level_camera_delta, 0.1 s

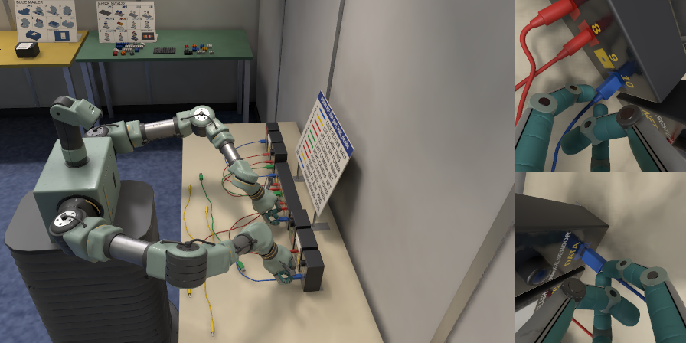R 154 1075 871, 52 84 12, -84 53 -6, 16, tips 0 28 102, 8 7 144, -6 7 144. L 121 1077 1139, 54 84 10, 84 -55 6, 24, tips 0 -28 102, 13 -8 146, -14 -8 147. Base. Camera 1127, 2 60 80, 100 -4 0

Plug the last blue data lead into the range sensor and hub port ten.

R513497502500500499486t500500500i489493493m510493493 L501500500500500500501t500500500i501500499m500500500 B500500500
